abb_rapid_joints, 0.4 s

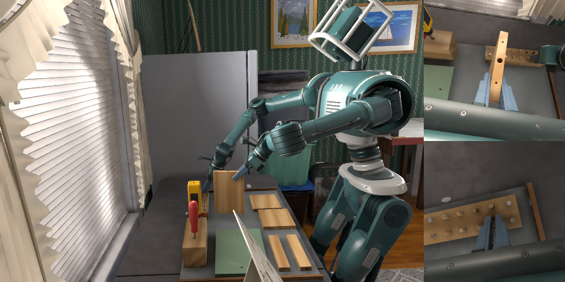R joints 77 31 -115 74 -123 41 -113, 598 -205 802, 46 0 -89, -1 -100 -1, 6. L joints 78 17 -105 111 26 -80 98, 466 -18 931, 69 -12 -71, -17 -99 0, 15. Torso joints 445. Base. Camera 555 1122 1351, 0 -97 -23, -100 1 -4
T_ROB_R: MoveAbsJ [77.5,31.0,-115.2,74.4,-122.8,41.4,-112.6], vmax, fine, tool0;
T_ROB_R: g_MoveTo 6.1;
T_ROB_L: MoveAbsJ [77.6,16.5,-105.0,111.0,26.3,-79.8,97.7], vmax, fine, tool0;
T_ROB_L: g_MoveTo 14.6;
Set_torso [444.9];
Set_base [0.0,0.0,0.0];

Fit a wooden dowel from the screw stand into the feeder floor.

T_ROB_R: MoveAbsJ [77.5,31.0,-115.2,74.3,-122.6,41.5,-112.8], vmax, fine, tool0;
T_ROB_R: g_MoveTo 0.3;
T_ROB_L: MoveAbsJ [85.3,25.4,-111.7,113.8,29.5,-48.1,75.0], vmax, fine, tool0;
T_ROB_L: g_MoveTo 0.0;
Set_base [-0.1,-0.1,0.0];
